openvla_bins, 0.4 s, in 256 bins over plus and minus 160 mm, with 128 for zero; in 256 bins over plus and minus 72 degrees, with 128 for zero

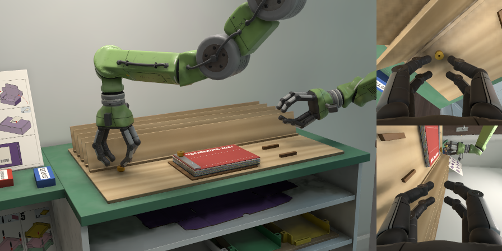R 293 -36 1383, -96 27 -10, -23 -92 -33, 19, tips 18 -17 147, 18 17 147, -18 17 147, -18 -18 147. L -187 89 1199, 3 97 26, 97 3 -24, 30, tips 19 23 146, 18 -23 147, -18 -22 146, -18 23 146. Base. Camera 1257, -3 -97 -25

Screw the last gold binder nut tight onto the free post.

128 128 128 128 128 128 38 128 128 128 128 128 128 128 128 128 128 128 128 128 138 130 128 128 128 60 128 128 128 128 128 128 128 128 128 128 128 128 128 128 128
